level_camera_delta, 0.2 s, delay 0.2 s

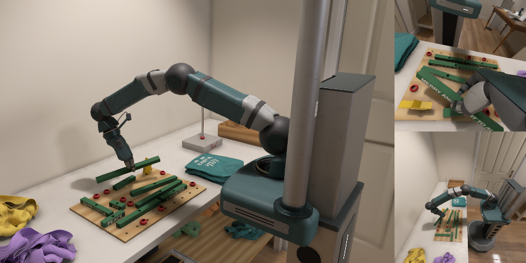R -251 538 1130, 16 90 41, 45 31 -84, 7, tips 15 31 125, 15 61 126, 7 45 63. Base. Camera 1371, 0 33 94, 100 0 0

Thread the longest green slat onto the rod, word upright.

R487480521530563516493t501511497i502489497m500500500 B500500500
